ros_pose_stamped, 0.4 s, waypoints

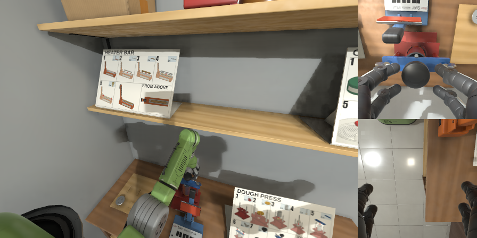R 219 -582 233, 0 0 -100, 100 3 0, 126, tips 18 -74 147, 18 74 147, -18 74 147, -18 -74 147. L 539 119 280, 0 0 -100, -2 100 0, 50, tips 19 33 146, 18 -34 147, -18 -33 147, -18 33 146. Base. Camera 119 27 876, 82 28 -49, 32 -95 0
right_pose: {position: {x: 0.2190, y: -0.5824, z: 0.2331}, orientation: {x: -0.696, y: -0.718, z: 0.000, w: 0.001}}
right_gripper: {position: 0.1261}
right_thumb: {thumb_x: 0.0184, thumb_y: -0.0738, thumb_z: 0.1467}
right_index: {index_x: 0.0184, index_y: 0.0737, index_z: 0.1467}
right_middle: {middle_x: -0.0184, middle_y: 0.0737, middle_z: 0.1467}
right_ring: {ring_x: -0.0184, ring_y: -0.0737, ring_z: 0.1467}
left_pose: {position: {x: 0.5389, y: 0.1190, z: 0.2800}, orientation: {x: 0.009, y: -1.000, z: 0.000, w: 0.001}}
left_gripper: {position: 0.0504}
left_thumb: {thumb_x: 0.0188, thumb_y: 0.0328, thumb_z: 0.1464}
left_index: {index_x: 0.0184, index_y: -0.0336, index_z: 0.1467}
left_middle: {middle_x: -0.0184, middle_y: -0.0332, middle_z: 0.1470}
left_ring: {ring_x: -0.0184, ring_y: 0.0330, ring_z: 0.1465}
base: {forward: 0.0000, left: 0.0000, turn_left: 0.000}

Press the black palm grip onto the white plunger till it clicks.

right_pose: {position: {x: 0.2191, y: -0.5822, z: 0.2333}, orientation: {x: -0.696, y: -0.718, z: 0.002, w: 0.002}}
right_index: {index_x: 0.0184, index_y: 0.0736, index_z: 0.1467}
right_middle: {middle_x: -0.0184, middle_y: 0.0736, middle_z: 0.1467}
left_pose: {position: {x: 0.5326, y: 0.1696, z: 0.3000}, orientation: {x: 0.013, y: -1.000, z: 0.000, w: 0.000}}
left_gripper: {position: 0.0502}
left_index: {index_x: 0.0184, index_y: -0.0341, index_z: 0.1461}
left_middle: {middle_x: -0.0184, middle_y: -0.0331, middle_z: 0.1471}
left_ring: {ring_x: -0.0184, ring_y: 0.0329, ring_z: 0.1465}
base: {forward: -0.0004, left: 0.0000, turn_left: 0.000}
